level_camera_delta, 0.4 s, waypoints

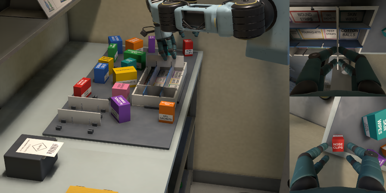R 198 697 2038, -1 100 0, -98 -1 -19, 44, tips 19 -30 131, 19 30 131, -19 31 131, -19 -31 131. L 101 700 1763, 26 96 -8, 22 2 98, 0, tips 19 6 130, 19 -7 130, -19 -7 130, -19 7 130. Base. Camera 810, 0 45 89, 100 0 0

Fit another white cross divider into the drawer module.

R499500499500500500501t500499500i500501500m500501500r500499499 L498510501t500486493i500522488m500520489r500480489 B500500500
